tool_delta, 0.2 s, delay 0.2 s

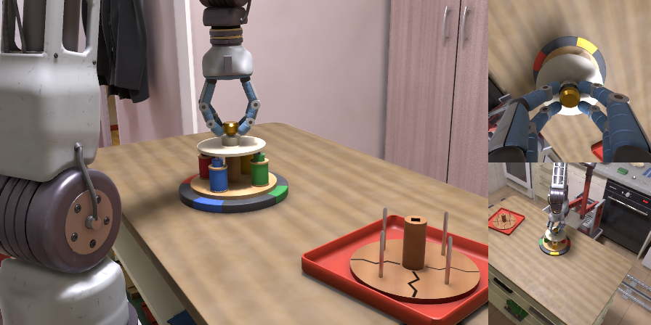R -34 236 1002, 0 100 0, 100 0 5, 25, tips 18 -21 147, 18 20 147, -18 21 147, -18 -21 147. Base. Camera 373, -1 30 96, 100 4 0

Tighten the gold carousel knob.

R499500500499501397499t500500500i500501500m500500500r500500500 B500500500
